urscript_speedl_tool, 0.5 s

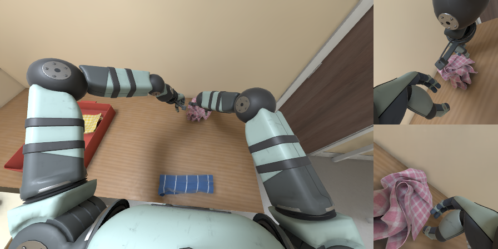R 131 589 505, 0 100 1, 49 -1 87, 28, tips 12 19 105, 20 59 105, 5 59 105, -8 34 55. L -37 503 462, 1 100 0, -39 0 -92, 35, tips 13 -15 104, 20 -63 105, 5 -63 105, -8 -34 55. Base. Head 5 55. Camera 637, 0 82 57, 100 0 0

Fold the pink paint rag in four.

speedl(in_tool([0.012, -0.001, 0.033, 0.00, 0.00, 0.08]), a=5) # right
rq_move(166) # right
set_thumb([0.000, 0.000, 0.000]) # right
set_index([0.000, 0.000, 0.000]) # right
set_middle([0.000, 0.000, 0.000]) # right
set_ring([0.000, 0.000, 0.000]) # right
speedl(in_tool([0.000, 0.000, 0.000, 0.00, 0.00, 0.00]), a=5) # left
rq_move(146) # left
set_thumb([0.000, 0.000, 0.000]) # left
set_index([0.000, 0.000, 0.000]) # left
set_middle([0.000, 0.000, 0.000]) # left
set_ring([0.000, 0.000, 0.000]) # left
set_base([0.000, 0.000, 0.000])
set_head([0.00, 0.00])
